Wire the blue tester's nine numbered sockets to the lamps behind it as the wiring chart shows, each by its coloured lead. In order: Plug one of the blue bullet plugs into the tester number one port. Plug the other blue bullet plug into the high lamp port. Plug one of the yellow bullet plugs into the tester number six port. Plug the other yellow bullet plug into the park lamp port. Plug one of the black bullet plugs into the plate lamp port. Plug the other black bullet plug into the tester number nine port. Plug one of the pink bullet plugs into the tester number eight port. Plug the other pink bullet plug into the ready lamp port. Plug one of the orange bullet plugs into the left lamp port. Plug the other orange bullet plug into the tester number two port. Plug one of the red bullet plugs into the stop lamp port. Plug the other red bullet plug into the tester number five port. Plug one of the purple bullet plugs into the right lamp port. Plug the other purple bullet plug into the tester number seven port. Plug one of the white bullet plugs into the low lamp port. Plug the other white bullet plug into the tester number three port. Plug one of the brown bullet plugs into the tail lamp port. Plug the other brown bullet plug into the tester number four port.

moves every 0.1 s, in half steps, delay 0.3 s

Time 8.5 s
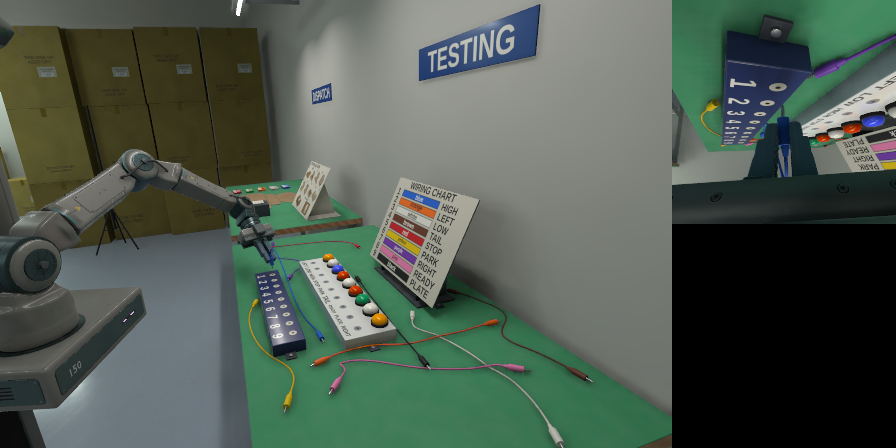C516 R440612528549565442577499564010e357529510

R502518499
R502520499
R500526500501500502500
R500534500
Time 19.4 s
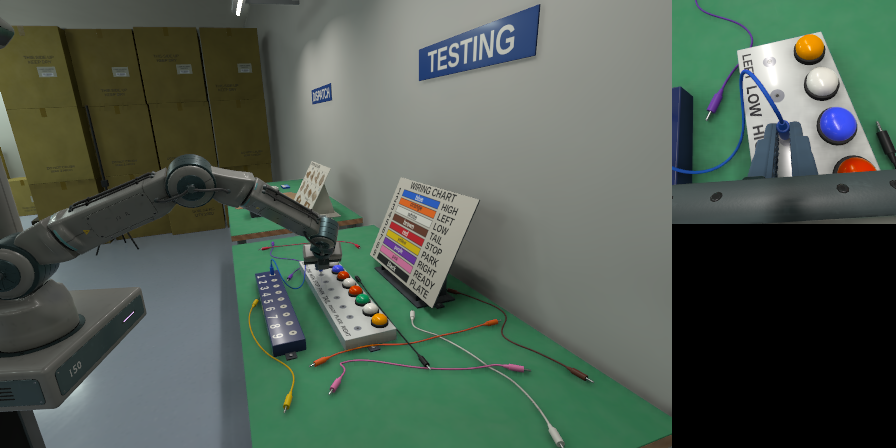C516 R481615523488570570599502515010e421530447

R497544500
R497550500493500500500
R497552500
hold
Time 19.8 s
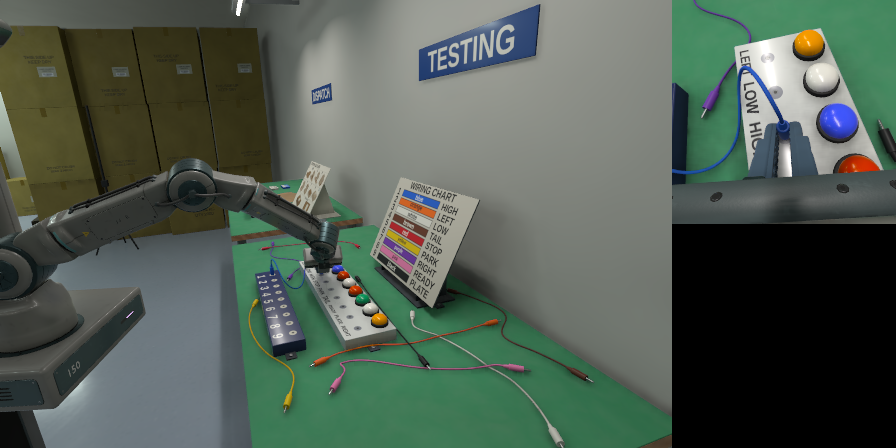C516 R481617523488569572599501515010e422532446

R497544500
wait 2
R497548500
R497554500
hold
R497554500490500503500
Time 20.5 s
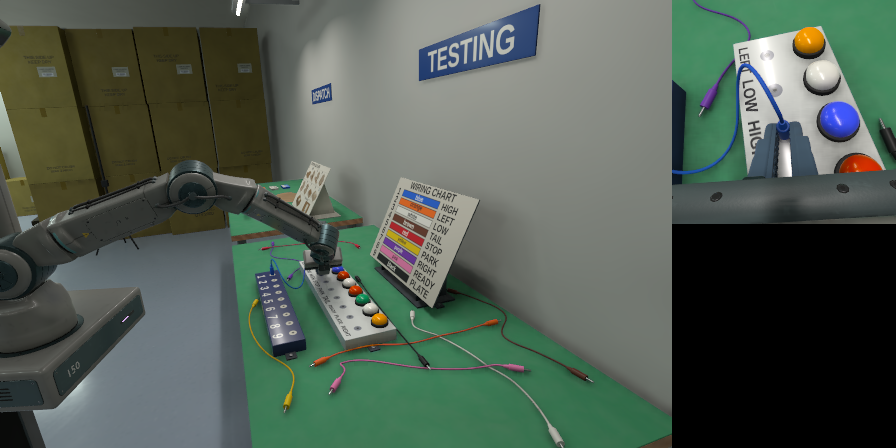C516 R481618523488569572599501515010e422533446

hold
hold
R497536500491500502500
R497518500
R497506500494500502500
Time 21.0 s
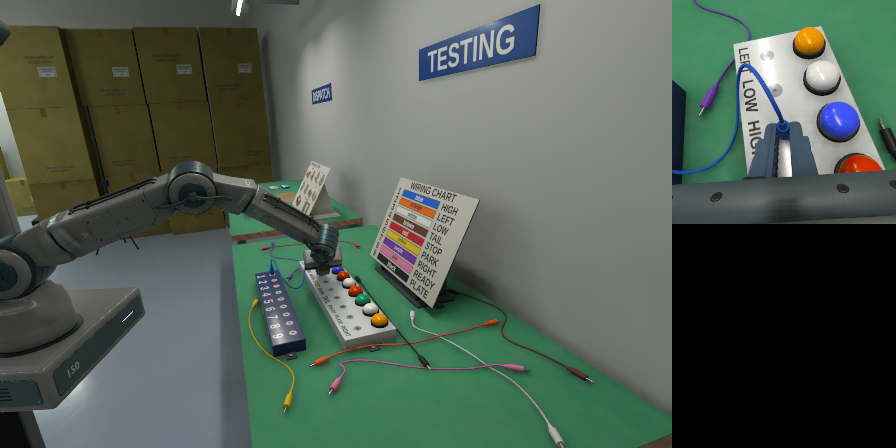C516 R481618523488569572599501515010e422533446

R497496500
R497494500
hold
hold
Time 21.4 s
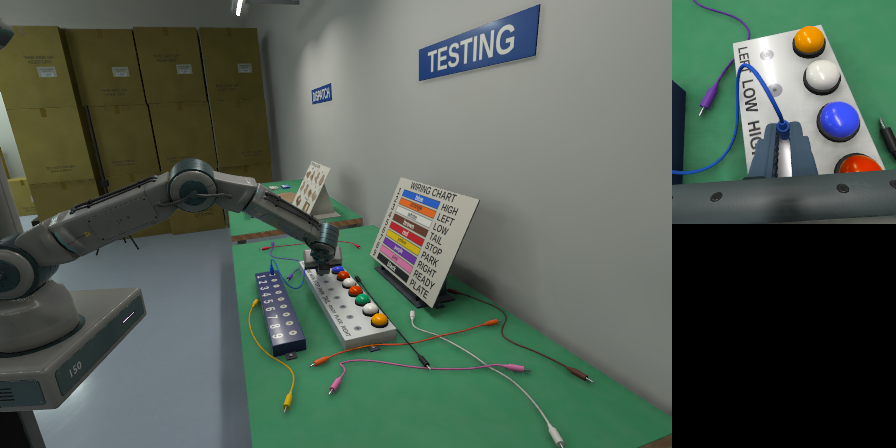C516 R481618523488570570599501515010e421532447

R497494500501500502517
hold
R499494498
R502500499498500501500
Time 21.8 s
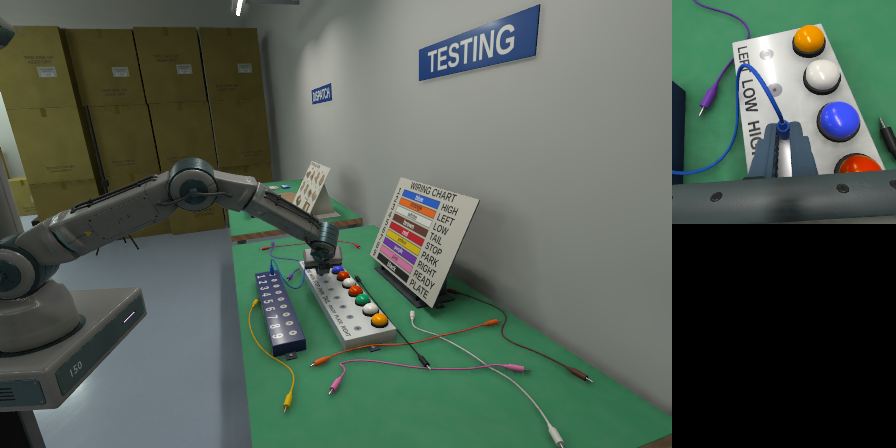C516 R481618523488570571599502515027e421531447

R501492492
R503476478
R507454462
R509434448
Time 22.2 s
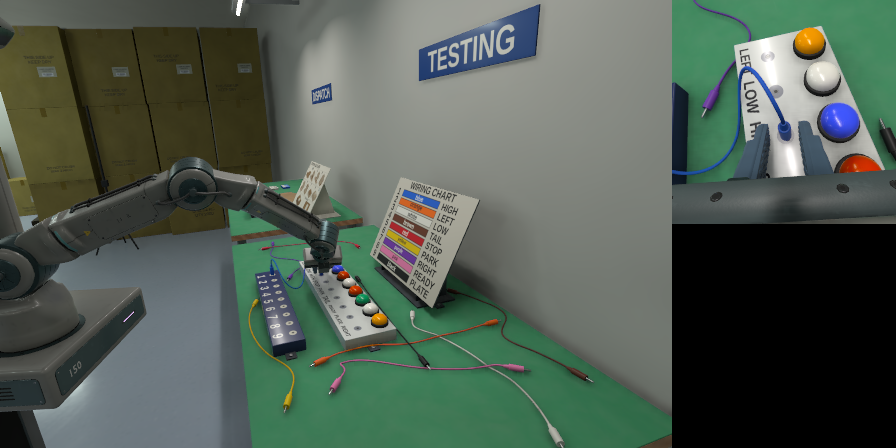C516 R481616522488570570599502515027e421530447

R504420445498504501500
R494414445497508500500
R469426451496508498500
R442448451496510498500
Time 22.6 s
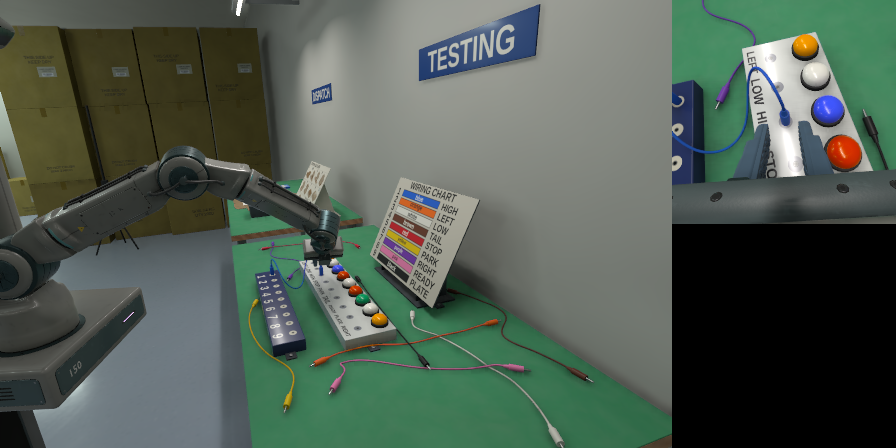C516 R482602511489571570599503513027e418521441

R420468455496510501500
R409484458496510501500
R404496461497510500500
R403506462497510500500
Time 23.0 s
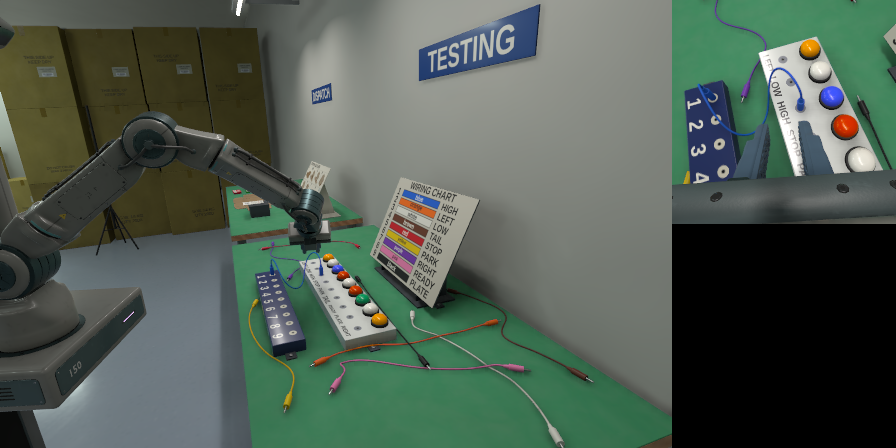C516 R472592502495573569600502506027e406502434

R406518463496508501500
R411532464496508501500
R418548463497510500500
R424560461497510500500
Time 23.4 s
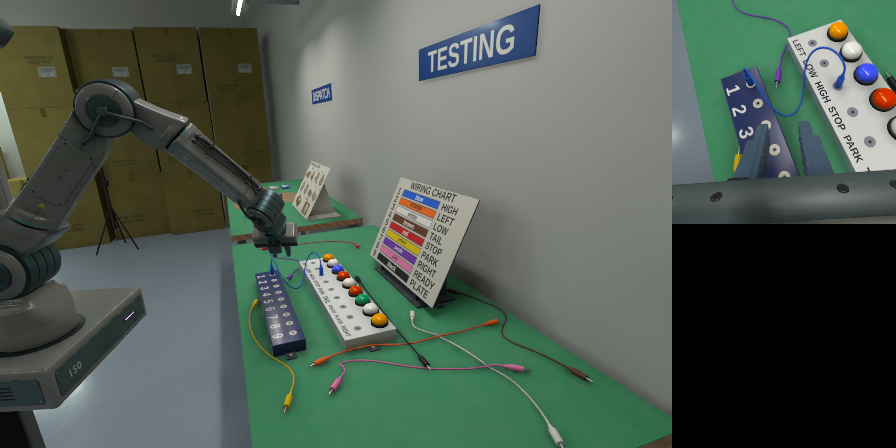C516 R451593494500574567600501498027e393489428

R437566465497510500500
R450568470497510500500
R462562476
R474550482500504500500
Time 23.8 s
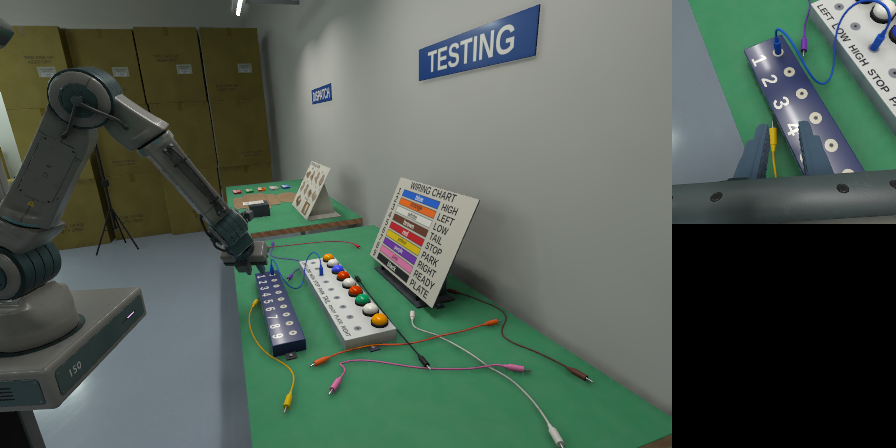C516 R435605486506576565600500491027e391487422

R485532489500502500500
R494514495
hold
hold
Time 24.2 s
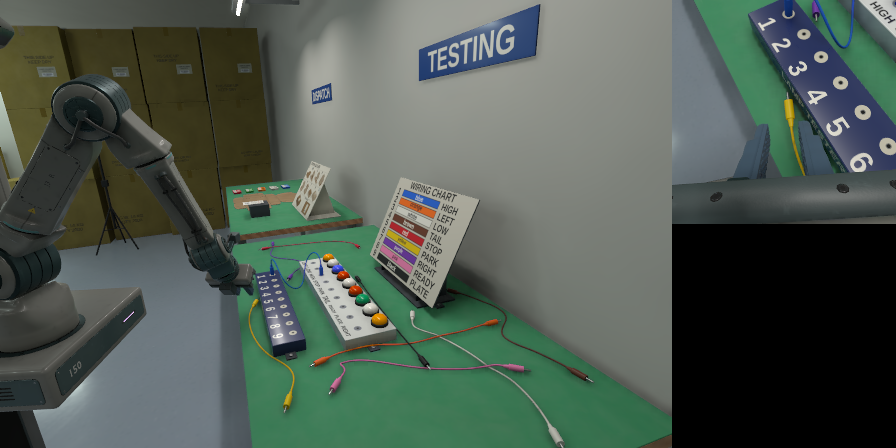C516 R429615482509576564599500487027e397492416

R504508512500498500492
R508518524
R511526532498498501500
R513528531498496501500
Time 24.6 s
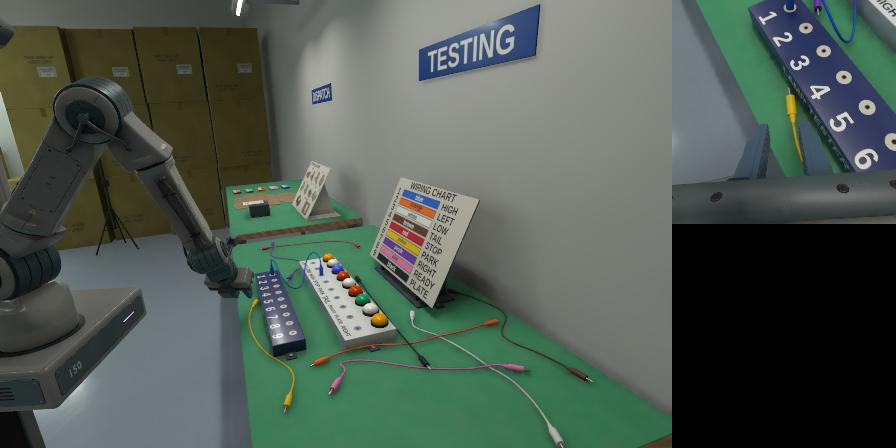C516 R429616482508576564599500487019e398493416

R510528527
R508528521
R505526514
R503522508
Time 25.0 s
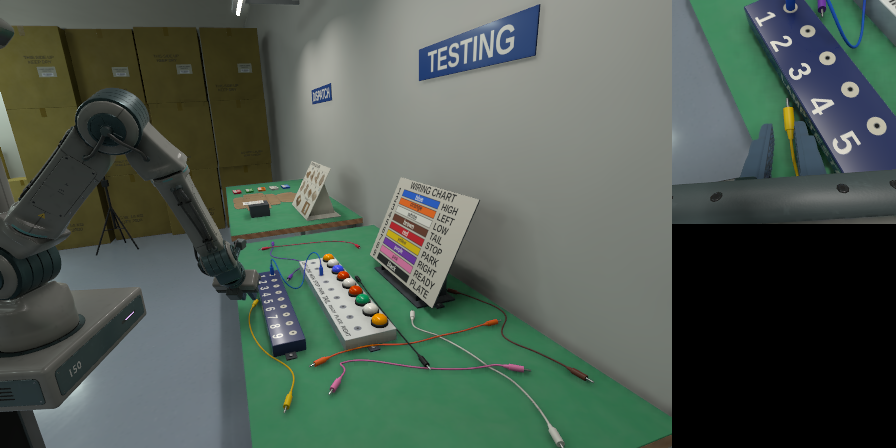C516 R432622489506577564599501490019e404499419

R502518503
R500512500
R496508501
R492504503e504504495
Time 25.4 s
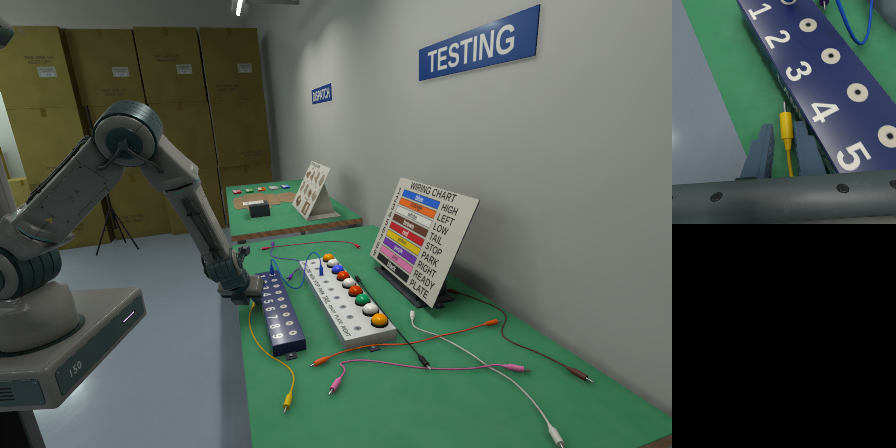C516 R432627491506576564599500490019e408503419

R494500505
R500500507
R502502509
R502504509500498500481
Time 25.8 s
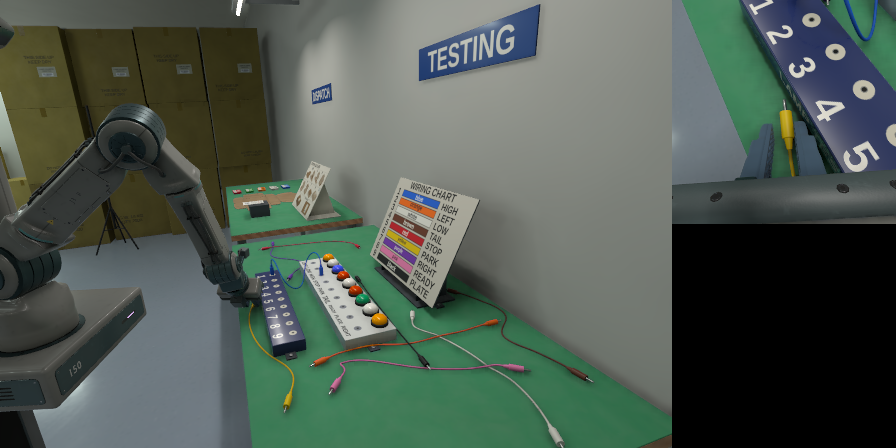C516 R431628491506577564599500489019e409504419

hold
R502504503500500500500
R502504503
hold
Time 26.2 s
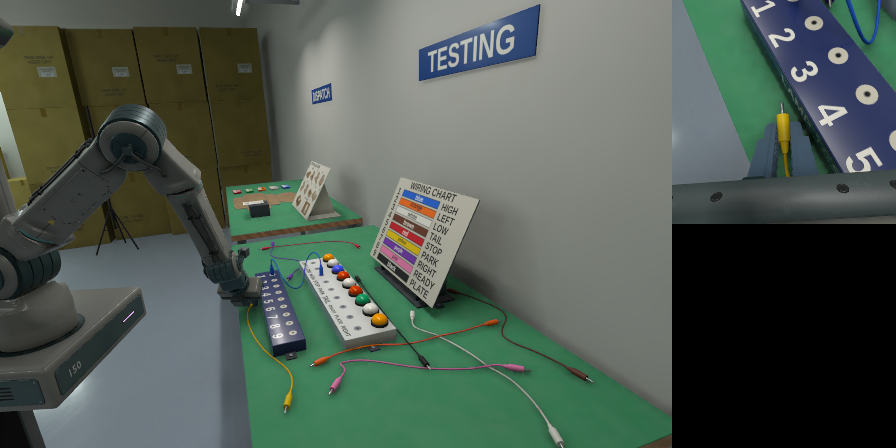C516 R431628492506577564600500490010e410505419

hold
R504484499499500498500
R509464496495498496500
R510448490486496491500
R510444490478494487500
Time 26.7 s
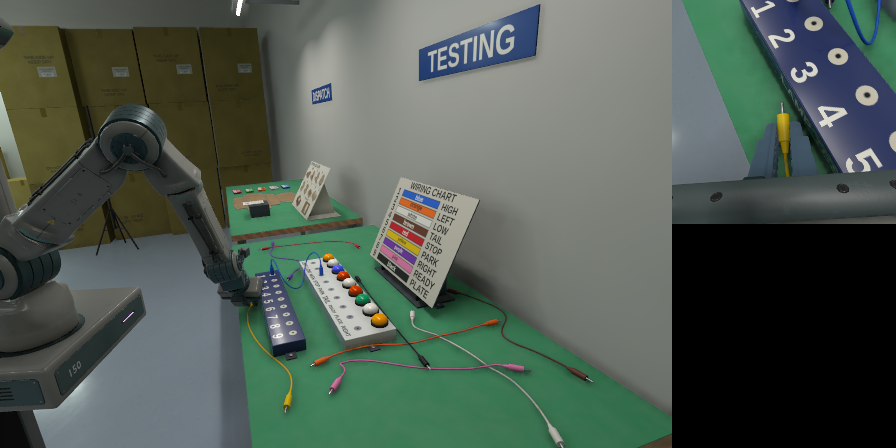C516 R432628492506577564599501490010e409504419

R510444493473492483500
R510444493469490481500
R513442491467490482500
R513442491468490484500
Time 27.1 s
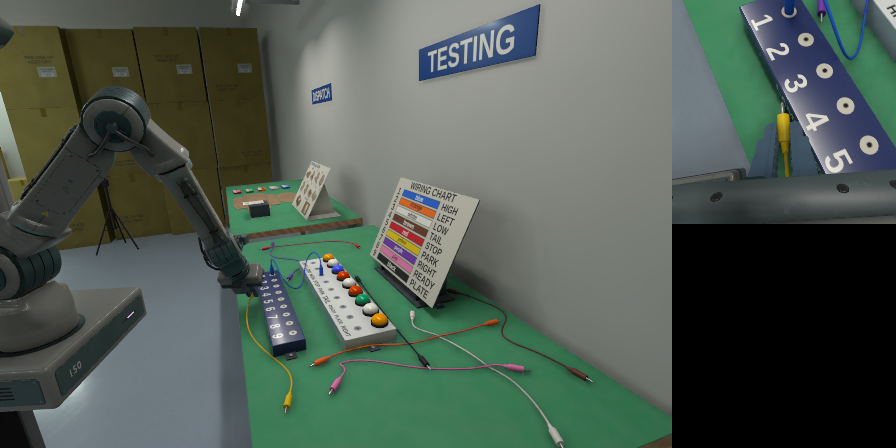C516 R434617491510583555599492494010e396490428

R515444489468488484500
R517446485467488485500
R519446486467490485500
R521448485467490485500
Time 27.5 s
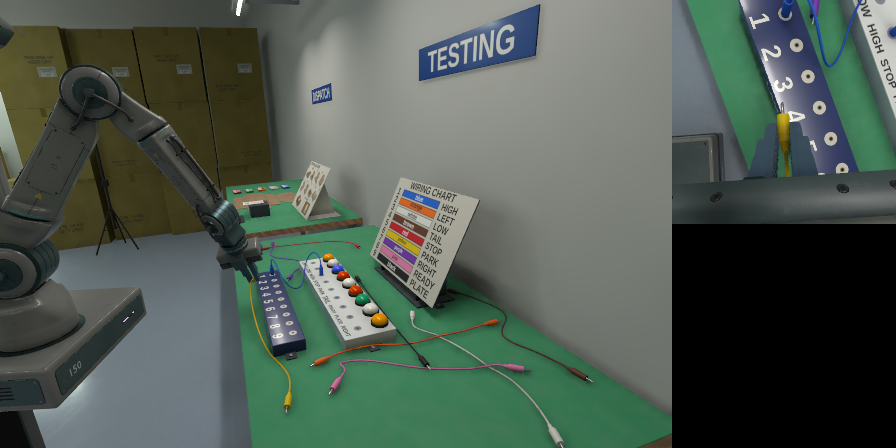C516 R437604489519592534597478507010e377480445

R523454481465488486500
R525458477466488488500
R530466473465490489500
R533474471465490489500
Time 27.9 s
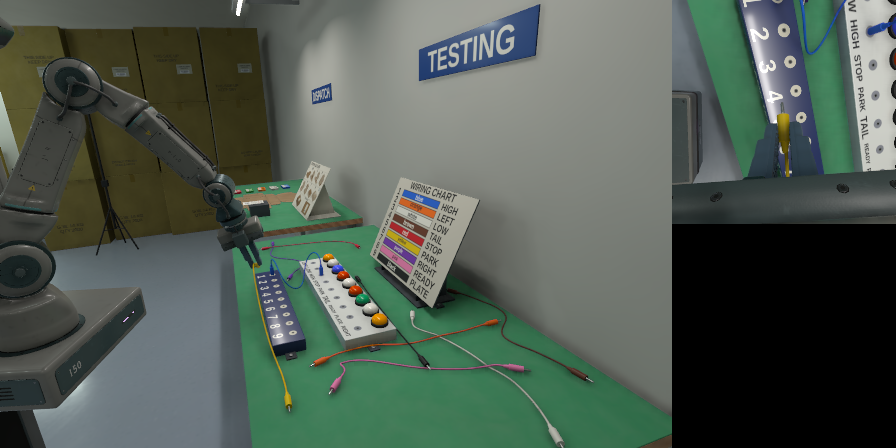C516 R440594486526595515594471520010e364478455

R534486472465488489500
R533494471466488490500
R534506472464490492500
R531516475464490492500
